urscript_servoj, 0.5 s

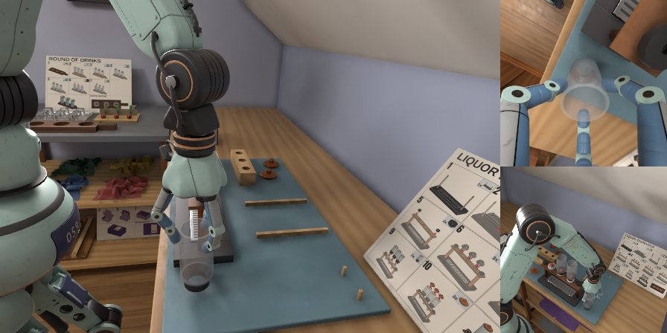R joints 32 17 118 7 38 -37, 343 -222 138, 0 0 -100, 100 0 0, 50, tips 0 -32 146, 29 17 146, -29 17 146. Torso joints 284. Base. Camera 328 -634 449, 21 89 -41, 98 -20 7
servoj([0.5627, 0.3052, 2.0647, 0.1165, 0.6670, -0.6472])
rq_move(166)
set_thumb([0.000, -0.032, 0.146])
set_index([0.029, 0.017, 0.146])
set_middle([-0.029, 0.017, 0.146])
set_torso([0.284])
set_base([0.000, 0.000, 0.0000])

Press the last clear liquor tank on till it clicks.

servoj([0.5652, 0.0986, 1.9330, 0.0828, 1.0083, -0.6330])
rq_move(192)
set_thumb([0.000, 0.000, 0.131])
set_index([-0.008, -0.006, 0.123])
set_middle([0.008, -0.004, 0.123])
